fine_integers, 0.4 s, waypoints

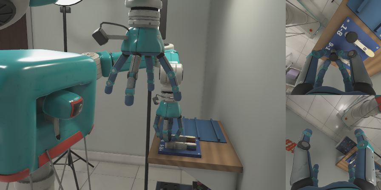R 405 -141 257, 0 0 -100, 0 100 0, 126, tips 0 -73 123, 72 0 123, 0 72 123, -72 0 123. L 408 165 47, 0 0 -100, 2 100 0, 24, tips 0 18 123, 19 0 123, 0 -19 123, -19 0 123. Base. Camera 546 -604 355, -28 94 -21, 96 29 3
40473,-14095,25714,-3,-31381,-3,12610,0,-7256,12321,7238,0,12328,0,7238,12327,-7237,0,12328,40826,16539,4668,251,31376,74,2407,0,1825,12307,1868,0,12342,0,-1922,12294,-1874,0,12342,0,0,0

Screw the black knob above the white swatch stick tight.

40465,-14096,25719,-2,-31377,-3,12610,0,-7253,12323,7235,0,12329,0,7235,12329,-7235,0,12329,40831,16540,4673,257,31375,74,500,0,1485,12263,1243,0,12232,0,-1392,12298,-1413,0,12237,0,1,1
